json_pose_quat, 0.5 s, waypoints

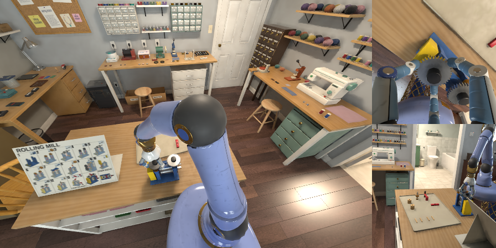R 360 246 160, 0 0 -100, 25 -97 0, 65, tips 0 -40 146, 37 16 146, -35 20 147. Base. Camera 19 137 785, 69 -12 -72, -17 -98 0
{"arm": {"position": [0.360, 0.246, 0.160], "rotation": [0.001, -0.992, -0.124, 0.001], "gripper": 0.065, "thumb": [0.000, -0.040, 0.146], "index": [0.037, 0.016, 0.146], "middle": [-0.035, 0.020, 0.147]}, "base": [0.000, 0.000, 0.000]}

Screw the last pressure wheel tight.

{"arm": {"position": [0.361, 0.246, 0.159], "rotation": [0.000, -0.993, -0.118, 0.001], "gripper": 0.076, "thumb": [0.000, -0.048, 0.147], "index": [0.043, 0.021, 0.147], "middle": [-0.039, 0.027, 0.147]}}
